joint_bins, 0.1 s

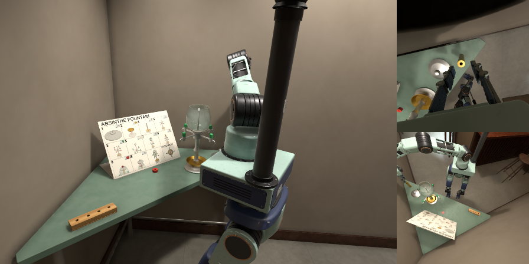R joints 56 64 -24 62 26 58 -25, 267 -599 156, 0 0 -100, -84 -55 0, 48. Torso joints 411. Base. Camera -226 706 658, 50 -80 -35, -84 -54 5

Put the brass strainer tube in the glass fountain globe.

128 130 129 129 129 125 128 89 128 128 128 128
